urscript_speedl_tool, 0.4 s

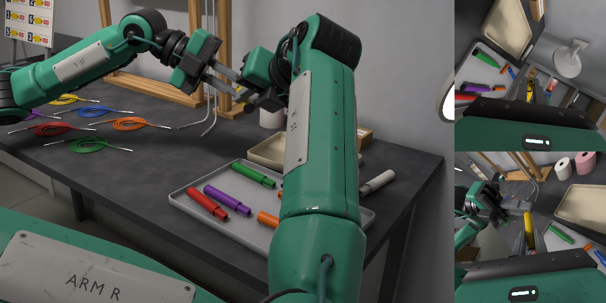R 34 254 703, -42 57 71, 86 49 11, 18. L 23 259 772, 85 47 -24, 49 -87 5, 12. Camera 435, 0 45 89, 100 1 0

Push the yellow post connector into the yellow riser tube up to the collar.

speedl(in_tool([0.000, 0.000, 0.000, 0.00, 0.00, 0.00]), a=5) # right
rq_move(255) # right
speedl(in_tool([-0.010, -0.002, 0.002, 0.01, 0.00, 0.01]), a=5) # left
rq_move(177) # left
